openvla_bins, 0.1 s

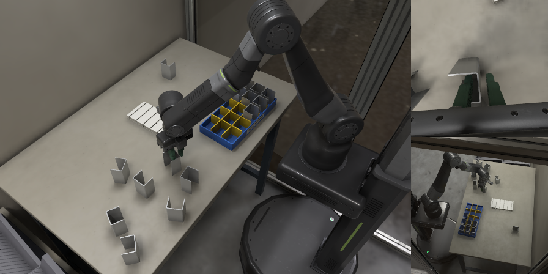R -98 60 1143, -1 66 75, 79 -46 41, 22. Base. Camera 960, 0 -66 -75

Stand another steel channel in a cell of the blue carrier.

128 128 128 128 128 128 10 128 128 128
